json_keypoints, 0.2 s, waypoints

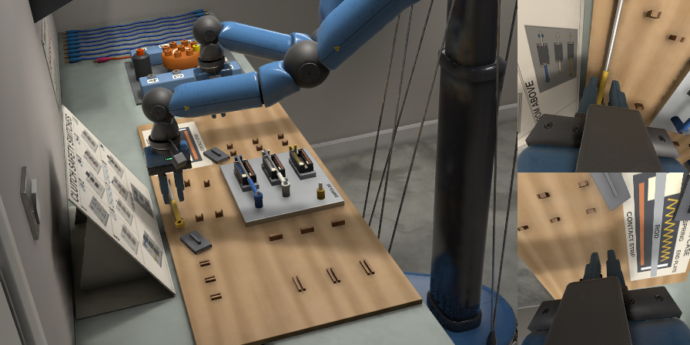R 478 -239 94, 0 0 -100, 100 -4 0, 14. L 654 76 58, 2 0 -100, -100 0 -2, 22. Base. Camera 754 1454 890, -19 -84 -50, -96 26 -8
{"right": {"points": [478.0, -239.5, 213.7, 461.1, -238.5, 93.7, 494.9, -239.9, 93.7]}, "left": {"points": [651.9, 75.6, 177.9, 633.3, 75.9, 57.5, 675.6, 75.8, 58.4]}, "base": [0.0, 0.0, 0.000]}

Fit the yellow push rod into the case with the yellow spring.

{"right": {"points": [477.9, -239.4, 213.9, 460.9, -238.4, 93.9, 494.8, -239.8, 93.9]}, "left": {"points": [652.2, 75.6, 174.5, 633.6, 75.9, 54.1, 675.8, 75.7, 55.0]}, "base": [0.2, 0.1, 0.000]}
